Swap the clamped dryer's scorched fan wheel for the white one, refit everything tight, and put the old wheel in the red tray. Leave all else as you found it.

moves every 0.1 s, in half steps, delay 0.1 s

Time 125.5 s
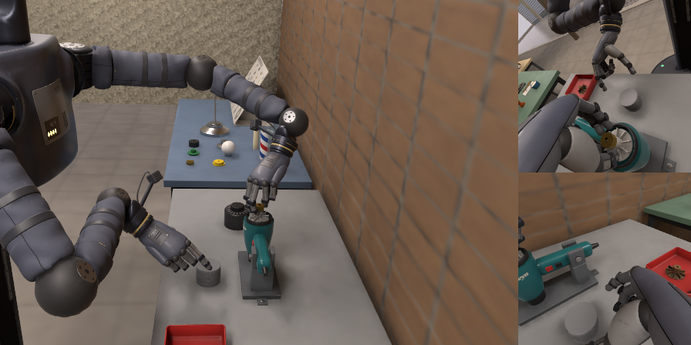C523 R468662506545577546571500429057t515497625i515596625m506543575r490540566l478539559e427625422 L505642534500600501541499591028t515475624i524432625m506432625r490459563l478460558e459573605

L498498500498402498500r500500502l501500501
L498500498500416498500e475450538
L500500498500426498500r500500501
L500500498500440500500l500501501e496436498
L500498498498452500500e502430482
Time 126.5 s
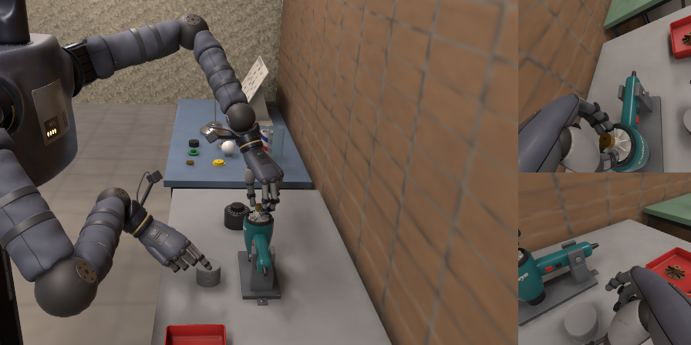C523 R468662506545577546571500429057t515497625i515596625m506543575r490540566l478539559e427625422 L504641534500600501430499571028t515475624i524432625m506432625r490460566l479461560e453554612

L504498504500426498500e501578516
L504498502500414498500
L502500498500400498500
L500500496500392498500
L500500498500388500500e543520416
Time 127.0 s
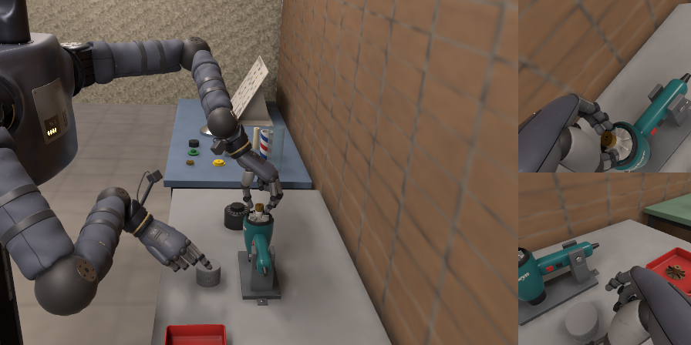C523 R468662506545577545571500429057t515497625i515596625m506543575r490540566l478539559e427625422 L504641534500600500400500501028t515475624i524432625m506432625r490460566l479461560e458568607

L500500500500388502500e540510408
L500500498502390502500e534506407
L500500498502390502500
L498500498502390502500e521518412
L496502500502390502500e515490416
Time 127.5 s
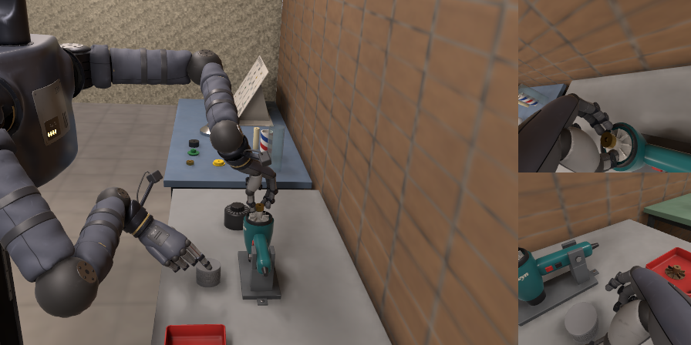C523 R468662506545577545571500429057t515497625i515596625m506543575r490540566l478539559e427625422 L505641534500600499447499415028t515475624i524432625m506432625r490460566l479461560e466572584

Re498498500 L498500500502392500500e511472419
L502498498500406500500
L502498498500426500500e501508464
L500500502500456500500
hold
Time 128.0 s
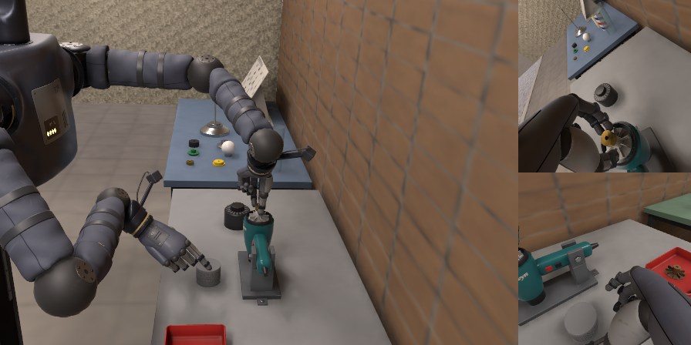C523 R468662506545577546571500429057t515497625i515596625m506543575r490540566l478539559e426625422 L504641534500600500527500404028t515475624i524432625m506432625r490460566l479461560e468570570

L498500500
hold
Lt500498500i500502500m500502500
Lt500490500i500505500m500505500
L500500500500502500500t500496500i500505500
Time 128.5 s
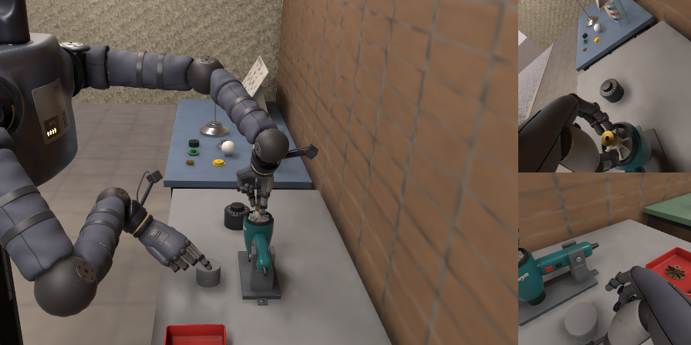C523 R468662506545577546571500429057t515497625i515596625m506543575r490540566l478539559e426625422 L504641534500600500529500404026t515474624i524433625m506433625r490460566l479461560e468571570

Lt500496500i500505500m500505500
L500500500500504500500m500502500
L500500500500506500500t501490497i499505498m500504498r500500499l500500499
L500500500500510500500t502481494i498509497m500507497r500500497l501500497
L500500500500524500500t501486495i499507497m500505497
